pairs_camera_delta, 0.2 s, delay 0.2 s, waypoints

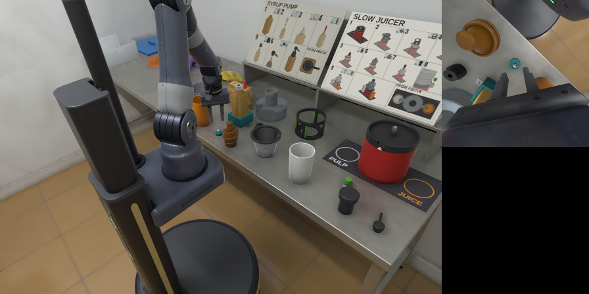R -17 -120 1195, 9 79 61, -99 15 -5, 34. Base. Camera 727, -9 -78 -62

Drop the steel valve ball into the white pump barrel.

position x=+2 y=+20 z=+16 rotation rx=+0.2 ry=+0.1 rz=+0.0 | base forward=+0 left=+0 turn_left=+0.0
